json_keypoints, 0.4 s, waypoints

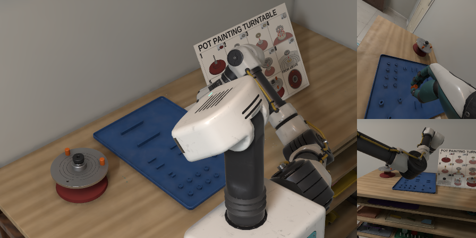R 504 -451 884, 0 -1 -100, 51 86 0, 4, tips 15 36 124, 24 54 126, 6 57 125, -10 42 56, -22 42 51. Base. Camera -356 542 1930, 56 -56 -62, -71 -71 0
{"arm": {"points": [504.4, -450.6, 1003.9, 498.1, -461.7, 884.0, 510.6, -440.7, 883.9], "thumb": [14.7, 35.9, 123.8], "index": [24.0, 54.0, 125.6], "middle": [6.0, 56.6, 125.0], "ring": [-10.1, 42.5, 55.8], "little": [-21.6, 41.5, 50.7]}, "base": [0.0, 0.0, 0.000]}

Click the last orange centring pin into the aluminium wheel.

{"arm": {"points": [545.3, -355.2, 1004.9, 540.2, -364.3, 884.9, 550.2, -347.0, 884.9], "thumb": [16.7, 50.2, 118.7], "index": [22.1, 46.5, 122.6], "middle": [5.4, 49.0, 121.8], "ring": [-10.0, 43.5, 55.3], "little": [-20.7, 40.2, 52.1]}}
